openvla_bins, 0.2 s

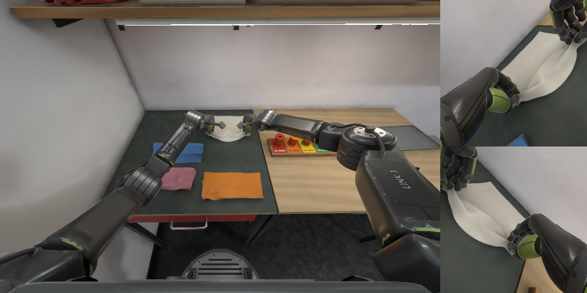R 136 -79 802, -3 54 84, -25 -82 51, 0, tips 16 42 123, 21 56 125, 4 56 125, -13 50 122, -28 53 109. L -49 -77 801, 3 55 84, -24 82 -53, 0, tips 15 -43 122, 21 -56 125, 4 -56 124, -13 -53 122, -28 -55 109. Base. Head 0 49. Camera 1414, 0 -66 -75

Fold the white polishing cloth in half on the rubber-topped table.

128 119 123 131 128 128 0 128 128 128 128 128 128 128 128 128 128 128 128 128 128 128 128 120 122 131 129 127 0 128 128 128 128 128 128 128 128 128 128 128 128 128 128 128 128 128 128 128 128
